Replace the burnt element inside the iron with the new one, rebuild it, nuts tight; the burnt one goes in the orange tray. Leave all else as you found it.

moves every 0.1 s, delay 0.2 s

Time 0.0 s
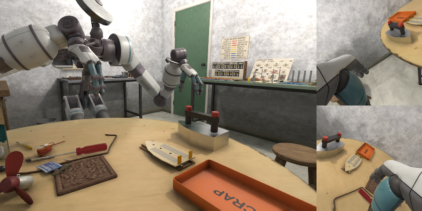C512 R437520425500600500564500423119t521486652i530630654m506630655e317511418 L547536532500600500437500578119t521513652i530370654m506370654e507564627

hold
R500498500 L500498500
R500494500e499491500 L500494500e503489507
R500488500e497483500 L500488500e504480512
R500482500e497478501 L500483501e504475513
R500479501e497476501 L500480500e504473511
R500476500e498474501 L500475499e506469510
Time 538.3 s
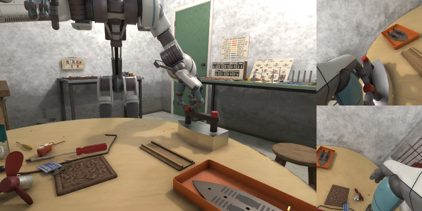C512 R421466391500600500525500403119t521486652i530630654m506630655e308447442 L532543438499600499426500568010t523463634i526420636m509446592e555520561

Lt501495498i501506498m500500496
L500499500500510500500i501507498m500500496
L501499499500532500500t501495499m500500496e542468517
L501499499500549500500m500500496
L501499499500555501500m500500496
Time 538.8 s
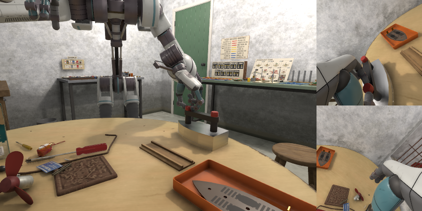C512 R421466391500600500525500403119t521486652i530630654m506630655e308447442 L532543438500600500431500572010t524464632i526422635m509447587e557518562

L500499498500554502500m500500496
L500499499499547502500
L500499499499541502500t500495498m500499498
L500499499500539502500
L500499499500538502500
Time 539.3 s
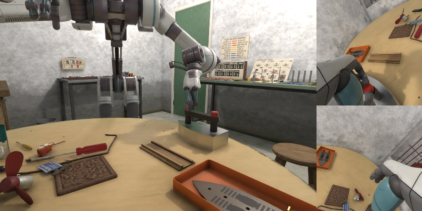C512 R422466391500600500525500403119t521486652i530630654m506630655e308447442 L532543437502600501516499599009t525464633i526422635m509447581e587489566

L500499498500538502500m500498498
L499499499500538502500
L499499499501540502500
L499499499501543501500
L498499499501547501500
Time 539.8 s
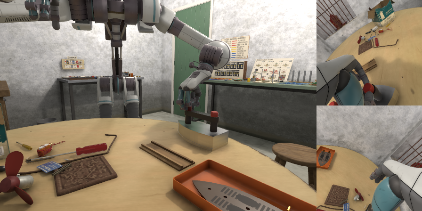C512 R422466391499600500525500403119t521486652i530630654m506630655e308447442 L532543437501600499577500564010t525464633i526422635m509444579e595476555

L497499499501552501500
L497499499501546500500t499498499i501504498
L498499499501527500500t499500500i500501500
L499499500502510500500t500501500i500499500
L500499501501503500500
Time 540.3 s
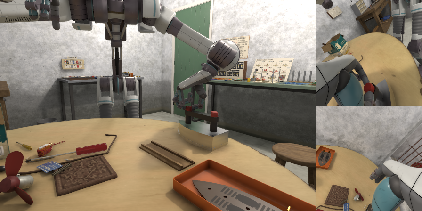C512 R422466391499600500525500403119t521486652i530630654m506630655e308447442 L531543436500600498599500484011t526464633i526422635m509444578e590482534

L501500501500491499500t500501500i500499500
L501500500500467499500t500501500i500499500
L502500500500451500500t500505501i499495500
L502499502499450501500t499506501i499494499m500501506
L502499502499454501500t499501500i500502499m499502515
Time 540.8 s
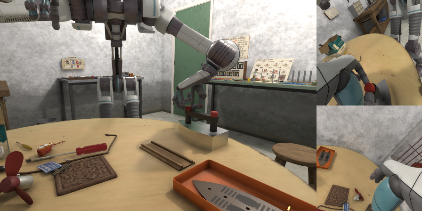C512 R422466391500600500525500403119t521486652i530630654m506630655e308447442 L531543436501600500600499497013t525465633i526420636m509444578e591482537

L501499501499458500500t499493500i501505500
L501499500498461500500t499489499i501509500
L500499501498463500500t500490500i501505500
L500499501498471500500t500503500i500502500
L499499500498484500500t502501499i500502499m500500499
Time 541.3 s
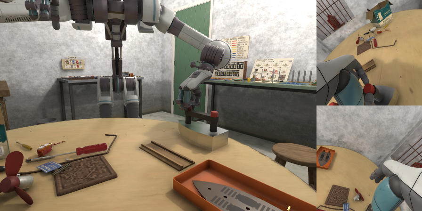C512 R422466391500600500525500403119t521486652i530630654m506630655e308447442 L532543437501600501569499572011t524465634i526421635m508446593e595476557

L498500500499494500500t503498497i501504497m501500496
L500500500500497500500t502494497i501506497
L500499500500506500500m500500496
L499499499499522500500t501494498i501506498m500500496
L499499498500533500500m500500496
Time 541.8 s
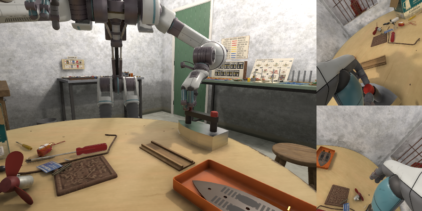C512 R422466391500600500525500403119t521486652i530630654m506630655e308447442 L532543437500600500546500589011t524465633i527423635m509446590e594477562

L499499498500537500500m500500496
L498500499500540501500m500500496
L498500499501542501500
L497500500502546500500t498495498i501507497m500500496
L497500500501553500500
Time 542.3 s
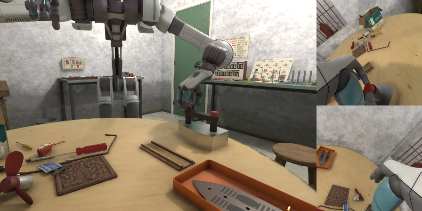C512 R422466391499600500525500403119t521486652i530630654m506630655e308447442 L532543437500600499587500549010t526465633i526423635m509446584e596475551

L498500500501545500500t499498499i500504498m500500499
L499500500501524500500t501500500i500501500m500500502
L500500501501508499500t501501500i500499500
L501499501501503499500t500502500
L500500501i500499499
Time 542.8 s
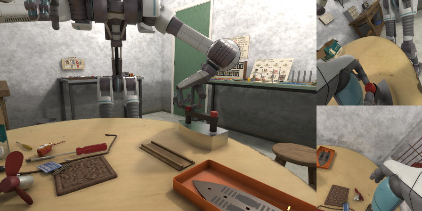C512 R421466390499600500525500403119t521486652i530630654m506630655e308447442 L531543436499600499597501477010t526464633i526423636m509446581e590481532

Lt500502500i500499499
Lt500505500i500495499m500500501
Lt499504500i499493499m500500505
Lt499502500i499495500m500500507
Lt499499500m500500507
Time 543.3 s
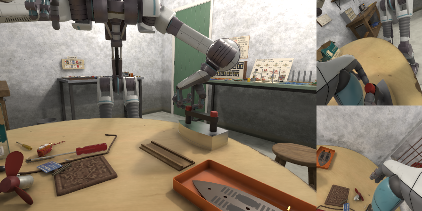C512 R422466391500600500525500403119t521486652i530630654m506630655e308447442 L531542437500600500597500474015t526468633i526419635m509446583e590482531

Lm500500505
L501500500m500500503
Lm500500502
hold
hold
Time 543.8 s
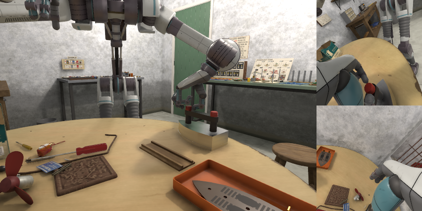C512 R422466391500600500525500403119t521486652i530630654m506630655e308447442 L531542437500600500597500474019t525469633i525414635m509446592e590481531

L500491501500494500500t500504500i500496500
L500481503500487500500t499508501i499493500
L498471509500479500500t498510507i498490506
L494466516500473500500t497511512i498493509
L492462520500469500500t497510516i497490516
L491461521499468501500t499509513i498490514
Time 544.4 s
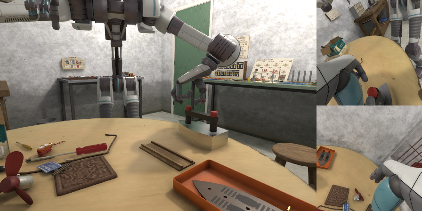C512 R422466391500600500525500403119t521486652i530630654m506630655e308447442 L531535438500600500600500492029t524476635i524408637m509446592e593478537

L491462520499468501500t501509508i499492508
L491465518499471501500t501511504i500490503
L492473514499478501500t501511501i500489500
L495482510500485501500t500512500i500487500
L498492504500493501500t499512500i500489500
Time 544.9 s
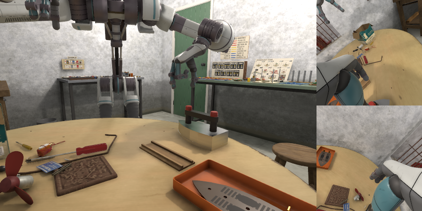C512 R422466391500600500525500403119t521486652i530630654m506630655e308447442 L526515449501600500588499548052t522492653i521392654m509446592e603459558

L500498501500498501500t499512499i500489499
Lt499511498i500491498
L500500500
Lt500504499
hold
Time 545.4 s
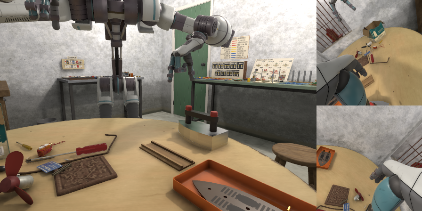C512 R422466391500600500525500403119t521486652i530630654m506630655e308447442 L525510452500600500580500560080t521510653i521373653m509446592e604453562

hold
hold
hold
hold
hold
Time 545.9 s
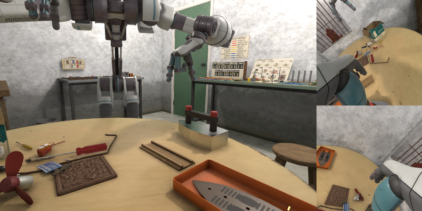C512 R422466391500600500525500403119t521486652i530630654m506630655e308447442 L525510452500600500580500560086t521514652i521370652m509446592e604453562

hold
hold
hold
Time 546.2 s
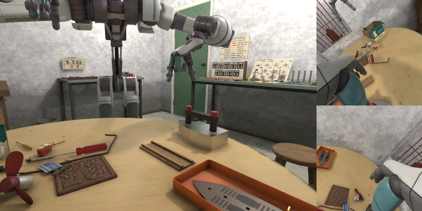C512 R422466391500600500525500403119t521486652i530630654m506630655e308447442 L525510452500600500580500560086t521514652i521370652m509446592e604453562

hold
hold
hold
hold
hold
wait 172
done
